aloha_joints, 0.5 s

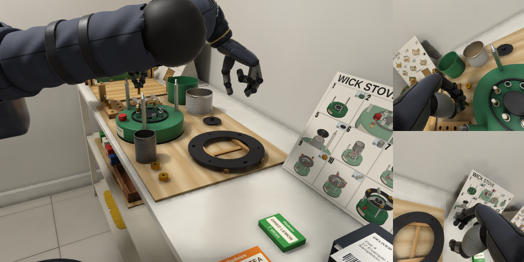R joints 108 43 -100 98 66 -87 85, 610 -241 226, 0 0 -100, 86 -51 -1, 29, tips 15 24 125, 24 69 125, 6 69 126, -10 40 66, -21 39 60. L joints 54 40 -49 126 33 -111 71, 503 185 144, 2 1 -100, -96 -29 -2, 0, tips 15 -39 125, 24 -53 126, 7 -55 126, -10 -41 58, -21 -41 53. Torso joints 642. Base. Camera 103 -832 479, 49 76 -43, 85 -53 2
[0.935, 0.694, -0.850, 2.191, 0.583, -1.933, 1.240, 0.00, 0.015, -0.039, 0.125, 0.024, -0.053, 0.126, 0.007, -0.055, 0.126, -0.010, -0.041, 0.058, -0.021, -0.041, 0.053, 1.878, 0.759, -1.748, 1.708, 1.158, -1.512, 1.481, 0.30, 0.015, 0.024, 0.125, 0.024, 0.069, 0.125, 0.006, 0.069, 0.126, -0.010, 0.040, 0.066, -0.021, 0.039, 0.060, 0.642, 0.000, 0.000, 0.000]

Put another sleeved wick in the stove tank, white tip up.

[1.258, 0.470, -1.249, 1.977, 0.655, -1.878, 1.518, 0.00, 0.016, -0.049, 0.122, 0.023, -0.048, 0.124, 0.006, -0.050, 0.124, -0.010, -0.042, 0.058, -0.021, -0.040, 0.053, 1.878, 0.758, -1.748, 1.709, 1.158, -1.512, 1.482, 0.30, 0.015, 0.024, 0.125, 0.024, 0.069, 0.125, 0.006, 0.068, 0.126, -0.010, 0.040, 0.066, -0.021, 0.039, 0.060, 0.642, 0.000, 0.000, 0.000]
